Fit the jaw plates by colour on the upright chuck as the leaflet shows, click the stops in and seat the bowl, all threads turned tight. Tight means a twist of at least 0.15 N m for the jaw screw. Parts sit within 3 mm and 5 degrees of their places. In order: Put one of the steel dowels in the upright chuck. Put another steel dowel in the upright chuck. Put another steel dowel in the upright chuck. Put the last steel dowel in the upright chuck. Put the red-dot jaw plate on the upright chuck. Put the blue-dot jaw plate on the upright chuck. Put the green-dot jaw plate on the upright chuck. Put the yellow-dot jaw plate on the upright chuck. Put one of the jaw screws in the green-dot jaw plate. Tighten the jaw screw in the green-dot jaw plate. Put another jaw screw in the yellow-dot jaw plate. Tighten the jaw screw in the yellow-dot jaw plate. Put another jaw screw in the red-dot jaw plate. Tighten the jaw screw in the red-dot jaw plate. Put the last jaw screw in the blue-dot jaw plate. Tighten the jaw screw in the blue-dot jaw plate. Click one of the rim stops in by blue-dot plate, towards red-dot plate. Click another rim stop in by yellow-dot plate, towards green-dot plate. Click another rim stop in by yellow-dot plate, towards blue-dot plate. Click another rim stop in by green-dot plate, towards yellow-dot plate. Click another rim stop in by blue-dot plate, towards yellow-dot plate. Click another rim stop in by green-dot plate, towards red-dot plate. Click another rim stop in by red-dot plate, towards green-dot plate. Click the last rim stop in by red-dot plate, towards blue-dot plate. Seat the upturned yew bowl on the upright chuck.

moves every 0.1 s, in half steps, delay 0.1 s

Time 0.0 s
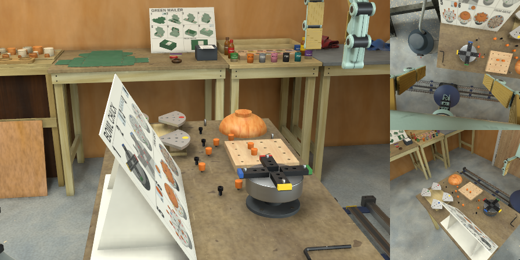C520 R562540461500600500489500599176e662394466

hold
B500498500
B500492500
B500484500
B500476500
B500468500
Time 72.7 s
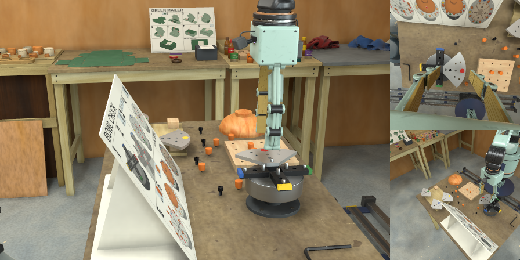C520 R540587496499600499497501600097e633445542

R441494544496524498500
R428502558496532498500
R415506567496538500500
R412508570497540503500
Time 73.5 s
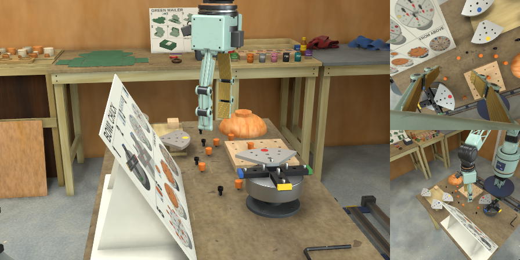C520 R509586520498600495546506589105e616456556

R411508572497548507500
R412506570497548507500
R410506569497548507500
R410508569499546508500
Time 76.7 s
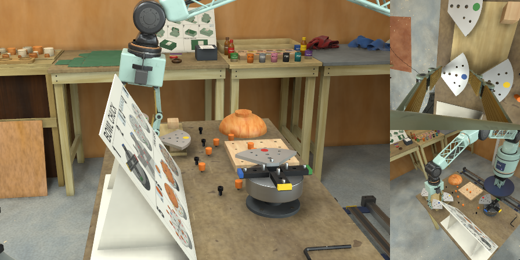C520 R455614558483598498598517509087e583503574

R500496500500500500490
R500480500500498500490
R500458500500494500500
R503430497500480500500
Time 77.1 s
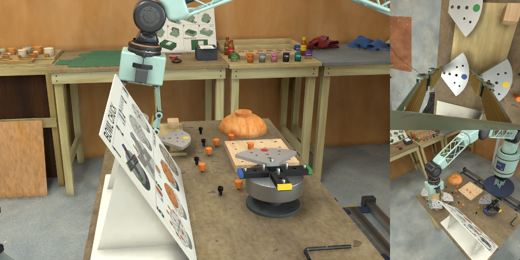C520 R455612558483598498598518510087e584503574

R507412494500464500500
R515400487501450498500
R521398479499444497500
R530406467499440497500
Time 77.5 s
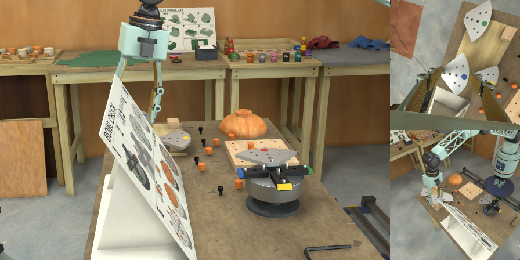C520 R457594556483598494591518536087e587495575

R539414458499440497500
R547428449499438497500
R550440443499438497500
R554456439499438497500
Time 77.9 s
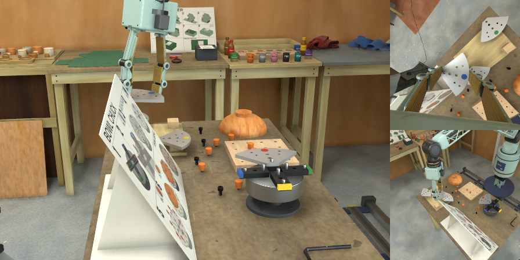C520 R465577547487598488567518572087e592485574

R557468436499438497500
R559480432499438497500
R561484433500438496500
R559494432500438496500
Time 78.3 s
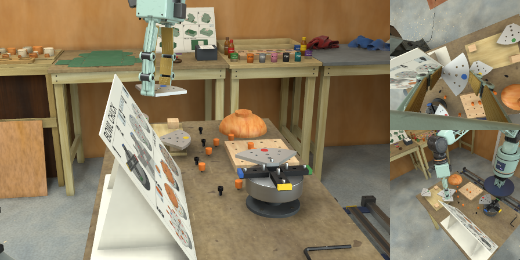C520 R476571535493598484530518594087e597476570

R559498432500438496500
R558500434499438497500
R559500432499438497500
R559500432499438497500
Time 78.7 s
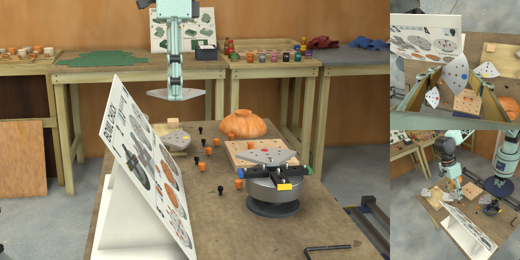C520 R489570521501598483486517598087e601473563

R559500432502438496500
R559500432502438496500
R560500430501440498500
R560498430499440497500
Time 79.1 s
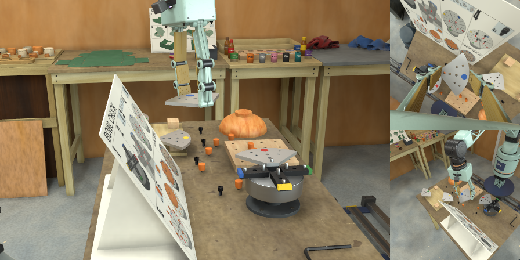C520 R501570507509599486446517582087e605471555

R561500429499438497500
R562504429501438498500
R564510426501440498500
R564524426501440498500
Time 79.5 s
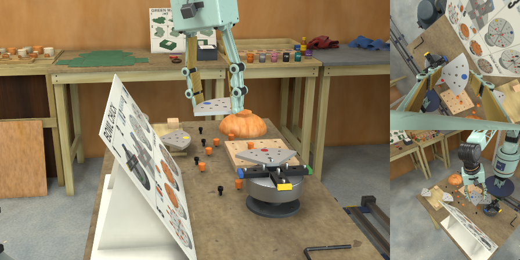C520 R513571493514599491416517551087e609469545

R560542430501440498500
R552566442499442497500
R538578455499446497500
R523580473499456497500
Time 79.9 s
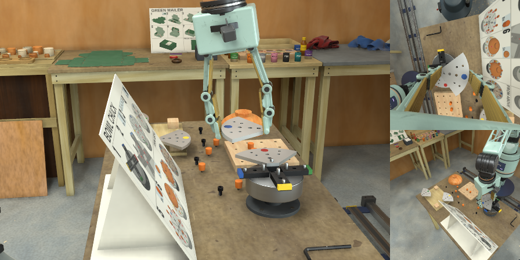C520 R525581480517599498402517512087e613470534

R511570485500466500500
R504550495499480502500
R501532498497490501500
hold
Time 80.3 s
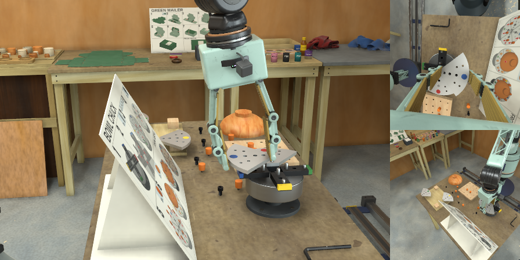C520 R527595477518598502402518490087e612476528

R500502500
hold
hold
hold
hold
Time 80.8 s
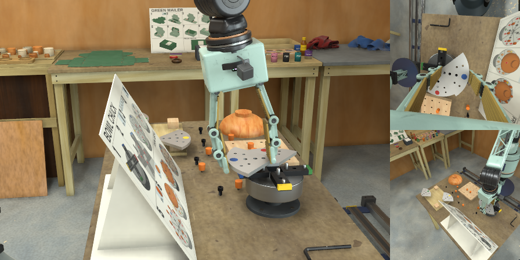C520 R527596477518598501402518490087e612476528

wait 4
R500502500
R502504501
R502506501
R500506500
R500508500
